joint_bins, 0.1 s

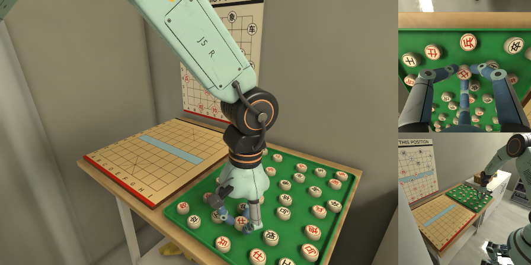R joints 35 30 104 10 37 -93, 375 -284 37, 0 0 -100, 64 77 0, 26, tips 0 -22 147, 17 10 147, -18 10 147. Torso joints 189. Base. Camera 36 -404 413, 76 49 -43, 52 -85 -4

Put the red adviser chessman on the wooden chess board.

128 128 128 128 129 128 19 128 128 128 128 128 128 128 128 128 128 128 128 128
